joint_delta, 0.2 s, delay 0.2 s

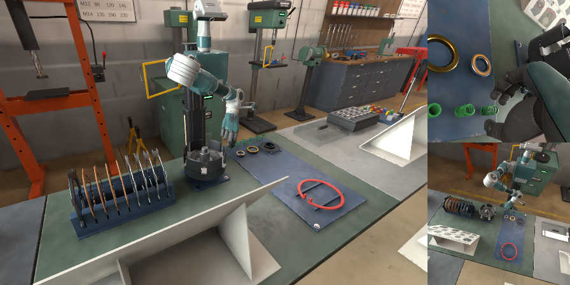R joints 101 19 -120 126 -116 96 -43, 407 -52 33, -8 -15 -98, 86 -50 0, 28, tips 15 25 124, 24 68 125, 6 68 125, -10 40 66, -21 39 60. Torso joints 696. Base. Camera 1120 -559 524, -75 44 -49, 50 87 2

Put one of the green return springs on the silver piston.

R494498496498493498503494t500505500i500495500m500495500r500500500l500500500
